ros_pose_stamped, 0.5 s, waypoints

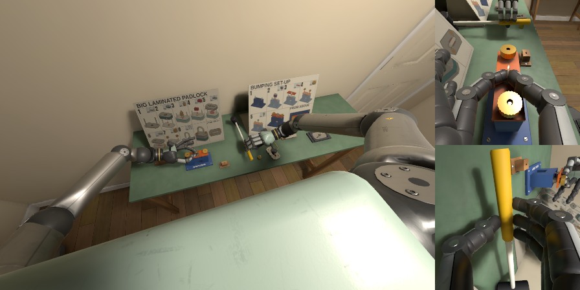R 466 -298 904, 5 88 -48, 5 48 88, 12, tips 0 -17 144, 23 13 147, 0 13 146, -23 13 146. L 485 -2 952, -6 -95 -31, -100 8 -4, 0, tips 0 8 144, 23 -77 145, 0 -5 146, -23 -78 145. Base. Head -16 58. Camera 120 -21 1599, 50 -15 -85, -28 -96 0
right_pose: {position: {x: 0.4659, y: -0.2976, z: 0.9043}, orientation: {x: 0.036, y: 0.860, z: 0.510, w: 0.007}}
right_gripper: {position: 0.0122}
right_thumb: {thumb_x: 0.0000, thumb_y: -0.0166, thumb_z: 0.1442}
right_index: {index_x: 0.0230, index_y: 0.0131, index_z: 0.1467}
right_middle: {middle_x: 0.0000, middle_y: 0.0133, middle_z: 0.1460}
right_ring: {ring_x: -0.0230, ring_y: 0.0132, ring_z: 0.1459}
left_pose: {position: {x: 0.4848, y: -0.0023, z: 0.9522}, orientation: {x: 0.540, y: -0.601, z: 0.412, w: 0.422}}
left_gripper: {position: 0.0000}
left_thumb: {thumb_x: 0.0000, thumb_y: 0.0077, thumb_z: 0.1436}
left_index: {index_x: 0.0230, index_y: -0.0770, index_z: 0.1449}
left_middle: {middle_x: 0.0000, middle_y: -0.0054, middle_z: 0.1459}
left_ring: {ring_x: -0.0230, ring_y: -0.0777, ring_z: 0.1452}
base: {forward: 0.0000, left: 0.0000, turn_left: 0.000}
head: {pan: -0.286, tilt: 1.021}

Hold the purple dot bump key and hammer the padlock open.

right_pose: {position: {x: 0.4662, y: -0.3111, z: 0.9350}, orientation: {x: 0.074, y: 0.746, z: 0.660, w: -0.036}}
right_gripper: {position: 0.0000}
right_thumb: {thumb_x: 0.0000, thumb_y: 0.0036, thumb_z: 0.1352}
right_index: {index_x: 0.0230, index_y: 0.0002, index_z: 0.1416}
right_middle: {middle_x: 0.0000, middle_y: 0.0015, middle_z: 0.1411}
right_ring: {ring_x: -0.0230, ring_y: 0.0015, ring_z: 0.1411}
left_pose: {position: {x: 0.4855, y: -0.0022, z: 0.9522}, orientation: {x: 0.540, y: -0.601, z: 0.412, w: 0.422}}
left_thumb: {thumb_x: 0.0000, thumb_y: -0.0122, thumb_z: 0.1317}
left_index: {index_x: 0.0230, index_y: -0.0770, index_z: 0.1454}
left_middle: {middle_x: 0.0000, middle_y: 0.0237, middle_z: 0.1269}
left_ring: {ring_x: -0.0230, ring_y: -0.0768, ring_z: 0.1453}
base: {forward: 0.0000, left: -0.0001, turn_left: 0.000}
head: {pan: -0.284, tilt: 1.019}
